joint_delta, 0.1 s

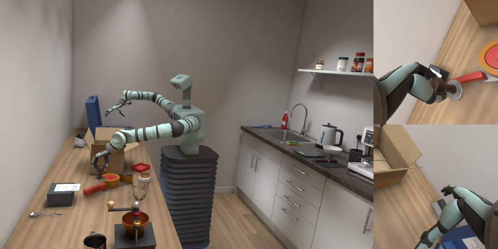R joints 69 95 -53 109 107 -69 46, 503 -357 280, -1 0 -100, 98 18 0, 81, tips 13 -31 89, 18 110 90, 4 110 91. L joints 79 77 -83 76 105 -44 6, 617 420 161, 7 17 -98, -94 35 0, 25, tips 13 -19 104, 17 -58 105, 3 -57 105. Torso joints 267. Base. Camera 634 1809 733, -31 -92 -21, -95 30 9

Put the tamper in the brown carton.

R499501500501499501500500t499500500i500500500m500500500 L543500511533533444500486t501480495i500514496m500506498 B500500500
